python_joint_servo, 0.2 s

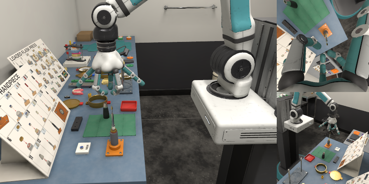R joints -6 4 118 -1 58 -84, 486 46 231, 1 -1 -100, -1 100 -1, 26, tips 0 -20 133, 113 -36 129, 13 17 133, -12 17 133, -112 -37 129. Torso joints 695. Base. Camera 392 720 558, -1 -90 -44, -100 1 -1
arm.servo_j([-0.111, 0.065, 2.059, -0.012, 1.012, -1.466])
arm.gripper.move(0.026)
arm.move_thumb(0.000, -0.020, 0.133)
arm.move_index(0.113, -0.036, 0.129)
arm.move_middle(0.013, 0.017, 0.133)
arm.move_ring(-0.012, 0.017, 0.133)
arm.move_little(-0.112, -0.037, 0.129)
torso.move(0.695)
base.move(0.000, 0.000, 0.000)

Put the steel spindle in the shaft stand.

arm.servo_j([-0.151, 0.093, 2.091, 0.001, 0.954, -1.432])
arm.move_little(-0.112, -0.036, 0.129)
